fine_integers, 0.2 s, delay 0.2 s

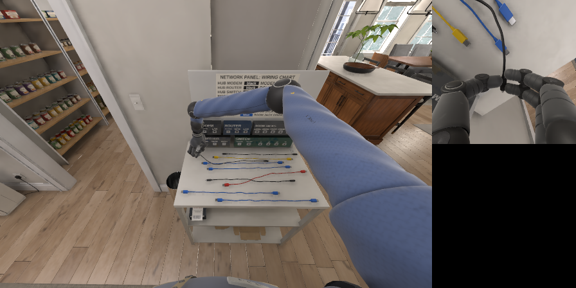R 850 124 75, 5 6 -100, -71 70 1, 3, tips 0 -14 160, 15 10 160, -15 13 161. Base. Head 0 42. Camera 143 -2 812, 74 0 -67, 0 -100 0
85040,12364,7523,-11803,28373,607,298,0,-1442,15973,1517,951,16037,-1517,1262,16095,0,0,0,3,7343

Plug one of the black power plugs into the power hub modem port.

85272,10236,8630,-7355,29864,473,0,0,389,14724,1517,-437,15128,-1517,-447,15161,0,-5,0,21,7326
